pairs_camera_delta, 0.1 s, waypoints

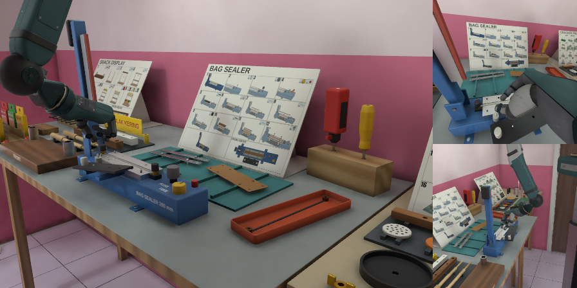R -272 -16 877, -12 63 77, 98 -7 21, 4, tips 15 33 124, 16 60 126, 7 44 74. Base. Camera 1138, -1 -96 -26

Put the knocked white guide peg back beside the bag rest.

position x=-1 y=+1 z=+1 rotation rx=-0.1 ry=+0.1 rz=-0.1 grip=+1 thumb thumb_x=+0 thumb_y=-1 thumb_z=+0 index index_x=+0 index_y=+0 index_z=+0 middle middle_x=+0 middle_y=+0 middle_z=+0 | base forward=+0 left=+0 turn_left=+0.0
